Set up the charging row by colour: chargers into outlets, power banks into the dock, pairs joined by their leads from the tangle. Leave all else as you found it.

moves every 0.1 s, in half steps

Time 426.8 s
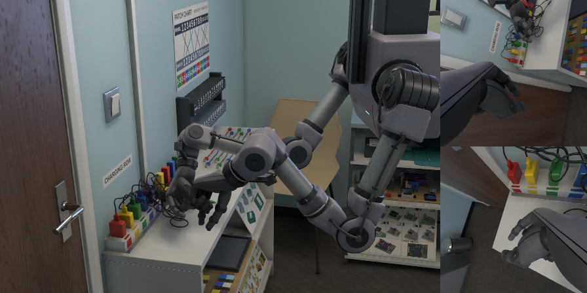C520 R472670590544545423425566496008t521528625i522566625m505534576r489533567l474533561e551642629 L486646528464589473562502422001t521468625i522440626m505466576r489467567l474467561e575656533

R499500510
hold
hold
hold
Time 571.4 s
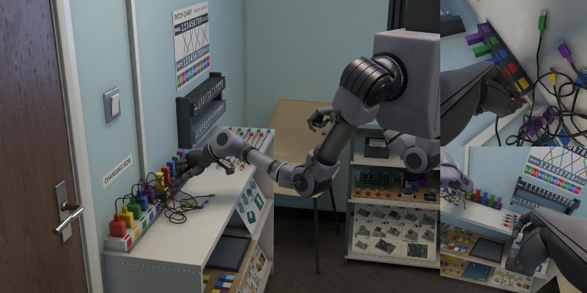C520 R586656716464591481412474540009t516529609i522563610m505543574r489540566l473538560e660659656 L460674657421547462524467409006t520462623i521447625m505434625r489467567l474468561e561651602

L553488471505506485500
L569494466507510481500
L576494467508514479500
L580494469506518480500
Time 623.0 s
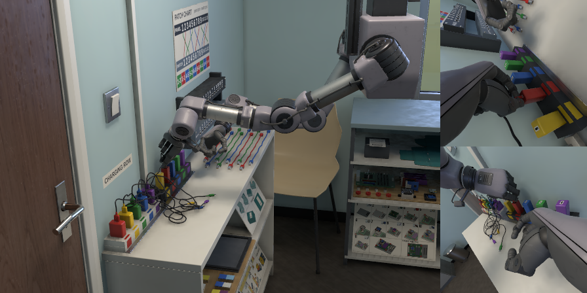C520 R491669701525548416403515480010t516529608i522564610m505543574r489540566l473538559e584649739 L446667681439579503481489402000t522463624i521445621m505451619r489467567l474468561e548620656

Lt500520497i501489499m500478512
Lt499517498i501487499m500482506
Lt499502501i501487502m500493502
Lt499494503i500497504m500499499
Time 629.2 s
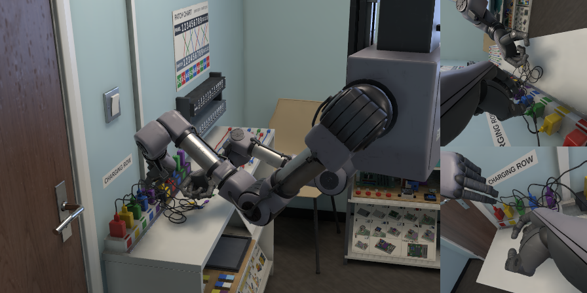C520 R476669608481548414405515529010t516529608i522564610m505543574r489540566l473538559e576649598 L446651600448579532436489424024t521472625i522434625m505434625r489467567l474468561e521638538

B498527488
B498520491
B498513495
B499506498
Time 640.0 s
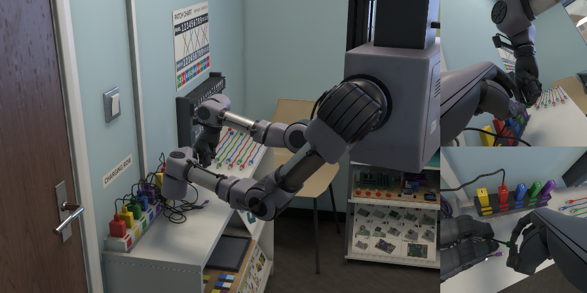C520 R480668665504589454453543577001t515534608i522555610m505544565r488542558l472540552e556626621 L474658653521556580511580441024t521472625i522434625m505434625r489467567l474468561e525641550

hold
hold
hold
R498500501491496494500 L506514517509502506500
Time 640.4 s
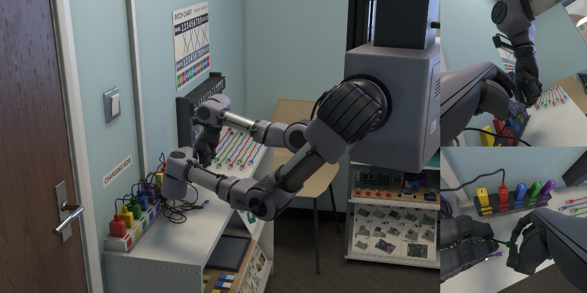C520 R481668665505588453453543577001t515534608i522555610m505544565r488542558l472540552e556626622 L474658653521556580510580441024t521472625i522434625m505434625r489467567l474468561e525641550

R498498501484494486500 L512528530516504514500
R499496506488494489500 L506522525514504510500
L501506509505502504500
R501502497
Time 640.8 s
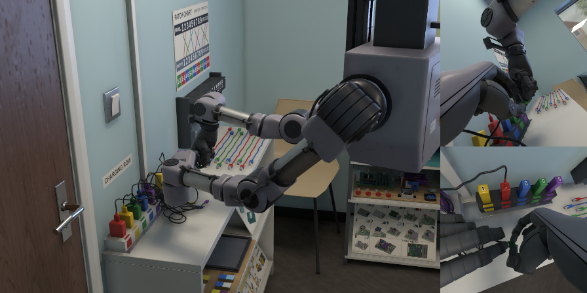C520 R480667665512584447454551572001t515534608i522555610m505544565r488542558l472540552e554620626 L475661658520551584504585447024t521472625i522434625m505434625r489467567l474468561e521636552

hold
hold
hold
R499500498
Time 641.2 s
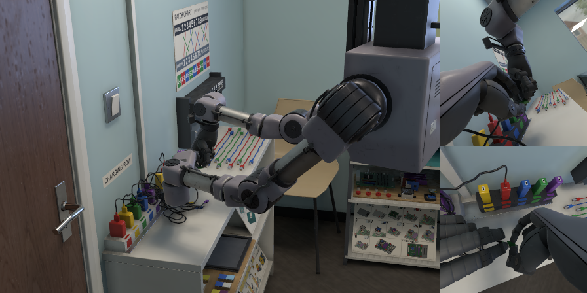C520 R480667665512584447454551572001t515534608i522555610m505544565r488542558l472540552e553620626 L476662657520551583504585447024t521472625i522434625m505434625r489467567l474468561e521637552

R499500498 L500498500
hold
R498498501
hold
hold
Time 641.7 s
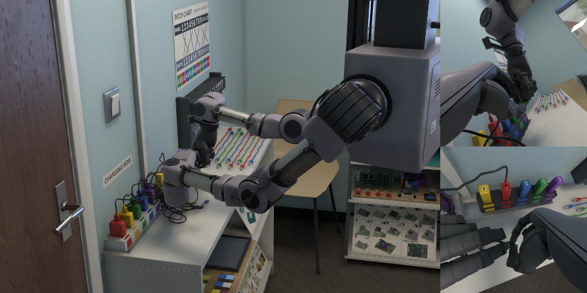C520 R480667665512584447454551572001t515534608i522555610m505544565r488542558l472540552e553619626 L475661657520551583504585447024t521472625i522434625m505434625r489467567l474468561e521637552

L504510514
L506518529
L505516530
L503510519
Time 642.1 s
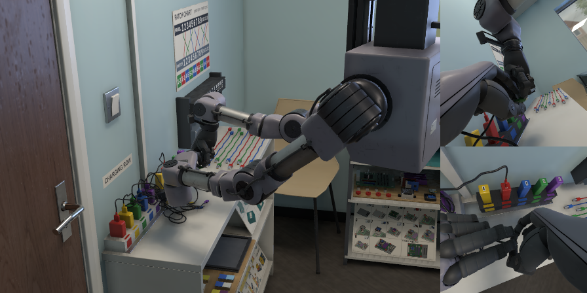C520 R480667665512584447454551572001t515534608i522555610m505544565r488542558l472540552e553619626 L476664662520551584505585447024t521472625i522434625m505434625r489467567l474468561e517631555

L503506508
hold
hold
hold
hold
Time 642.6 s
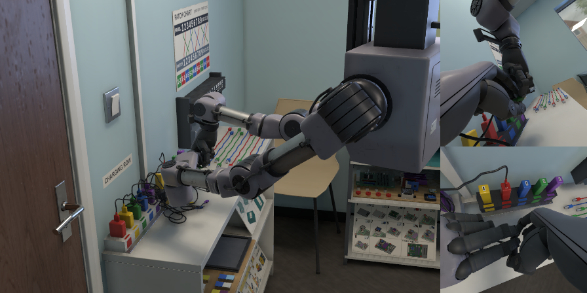C520 R480667665512584447454551572000t515534608i522555610m505544565r488542558l472540552e553619626 L477665663520551583504585447024t521472625i522434625m505434625r489467567l474468561e516629556

hold
L502502499
hold
Rt502503499i500496497
hold
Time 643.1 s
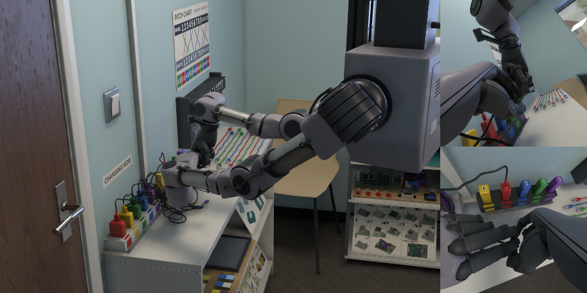C520 R480667665512584447454551572001t515534608i522555610m505544565r488542558l472540552e553619626 L477665663520551583505585447024t521472625i522434625m505434625r489467567l474468561e516629556

hold
hold
Lt501486499i499515498
Li498523491
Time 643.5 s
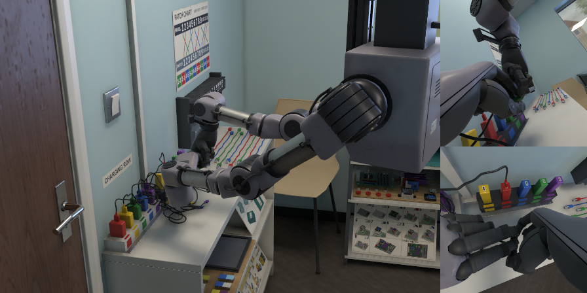C520 R480667665512584447454551572001t516534608i522555609m505544565r488542558l472540552e553619626 L477665663520551583504585447013t521465625i521441625m505434625r489467567l474468561e516629556

Lt500488499i498521491
Lt500492498i499515492
Rt501506498i500495498 Lt500486495i498520487
Lt500480493i498521487
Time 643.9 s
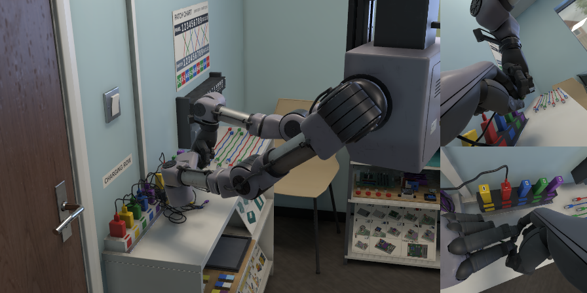C520 R480667665512584447454551572001t516534609i522554609m505544565r488542558l472540552e553619626 L477665663520551583505585447008t520465625i521450620m505434625r489467567l474468561e516629556

R500498500 Lt501475489
Lt503469486
Lt504465482
Rt501505497 Lt505461479
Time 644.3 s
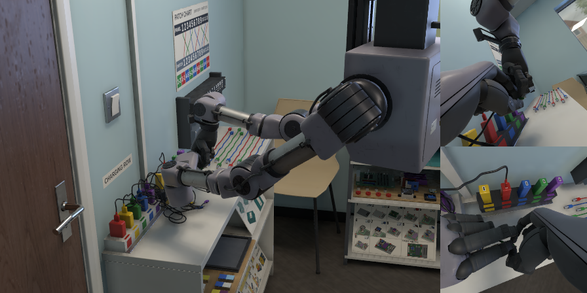C520 R480667665512584448453551572001t516534609i522554610m505544565r488542558l472540552e553619626 L477665663520551583505585447007t520463625i521449621m505434625r489467567l474468561e516629556

hold
hold
hold
Rt501504498i500497498
Rt500501500i500499500
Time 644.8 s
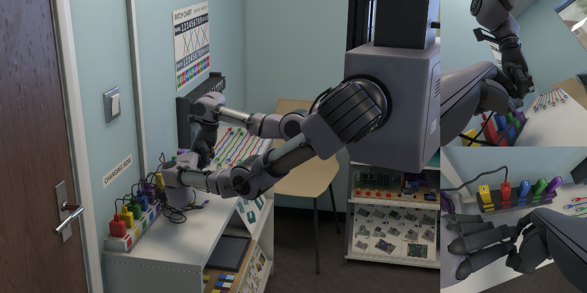C520 R480667665512584447454551572001t516534609i522554609m505544565r488542558l472540552e553619626 L477665663520551583505585447006t520462625i521448621m505434625r489467567l474468561e516629556

Rt500499500i500501500
hold
Rt500499500i500501500
Rt500499500i500502500
